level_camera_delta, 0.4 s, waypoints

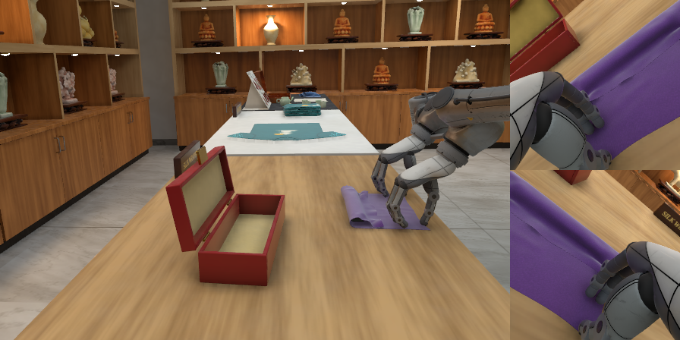R 357 348 1091, 0 100 0, -99 0 11, 30, tips 15 28 134, 25 73 135, 7 73 135, -11 74 131. L 335 348 890, 0 100 0, 99 0 -11, 29, tips 15 -28 134, 24 -73 136, 7 -73 135, -11 -74 131. Base. Camera 1165, -1 25 97, 100 3 0

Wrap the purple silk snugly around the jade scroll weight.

R498502500500500500494t501504500i500495500m500495500r500496500 L500503500500500500492t501495500i501505500m500505500r500505500 B500500500
